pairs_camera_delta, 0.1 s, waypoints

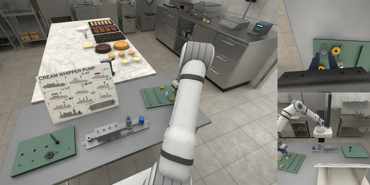R 280 13 953, 0 73 68, -94 24 -25, 25. Base. Camera 715, 0 -73 -68

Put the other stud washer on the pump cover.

position x=+0 y=+5 z=+5 | base forward=+0 left=+0 turn_left=+0.0
